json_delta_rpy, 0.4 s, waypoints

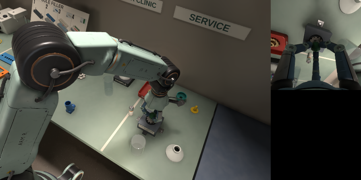R 445 -167 906, 0 0 -100, -100 8 0, 22, tips 0 -20 145, 16 9 145, -16 9 145. Base. Camera 40 -324 1526, 56 36 -75, 61 -79 8

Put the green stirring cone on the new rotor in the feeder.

{"arm": {"position": {"x": 0.0, "y": -0.1, "z": -0.9}, "rotation": {"roll": 0.0, "pitch": 0.0, "yaw": -6.0}, "grip": 0.22, "thumb": {"thumb_x": 0.0, "thumb_y": -5.9, "thumb_z": 0.1}, "index": {"index_x": 4.9, "index_y": 2.3, "index_z": 0.3}, "middle": {"middle_x": -4.7, "middle_y": 2.5, "middle_z": 0.4}}, "base": {"forward": 0.1, "left": -0.1, "turn_left": 0.0}}
